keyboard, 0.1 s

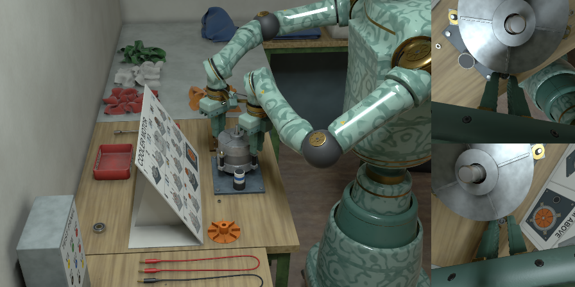R 2 829 1390, 0 100 -1, -74 0 -67, 14. L 112 828 1291, -1 100 1, 74 0 67, 14. Base. Camera 946, 0 53 85, 100 1 0

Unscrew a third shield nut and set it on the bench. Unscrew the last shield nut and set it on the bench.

R> d1 e7 L> e7
